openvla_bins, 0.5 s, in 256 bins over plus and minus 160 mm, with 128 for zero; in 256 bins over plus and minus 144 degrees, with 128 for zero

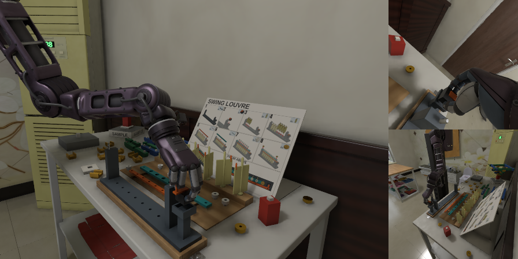R -19 127 478, -2 97 23, 68 18 -71, 23, tips 13 20 104, 20 55 106, 5 55 105, -9 35 47, -18 35 43. Base. Camera 1143, 2 -97 -23

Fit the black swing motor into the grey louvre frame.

127 136 128 128 127 128 24 128 130 128 128 128 128 128 127 128 128 129 127 128 128 128 128 128 128
